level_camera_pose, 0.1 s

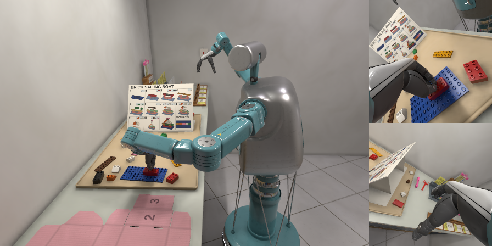R 130 293 1533, 0 100 0, -89 0 46, 96, tips 15 -12 123, 21 106 124, 4 106 125. L -176 565 843, -1 100 1, -18 1 -98, 0, tips 15 -41 122, 21 -54 124, 4 -56 124. Base. Camera 617, -2 40 92, 100 5 0
R533573633500600500411500546096t500500500i500500500m500500500 L456641461499600501482501402000t500500500i500500500m500500500 B500500500

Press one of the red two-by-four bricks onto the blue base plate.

R532573633 L457646460499600500482500402007t500505502i500496502m500498502
